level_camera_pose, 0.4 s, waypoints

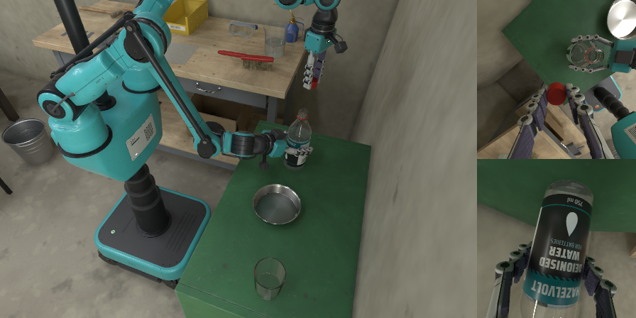R 212 751 774, 79 42 45, -50 0 87, 73. L 232 556 860, 0 100 0, -71 0 -71, 33. Camera 847, 0 73 68, 100 0 0
R553688444579542545450500587073 L558639465500600500429500429033

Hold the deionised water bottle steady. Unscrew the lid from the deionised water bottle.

R552680442578542546450497587063 L558639465500600500429500429023
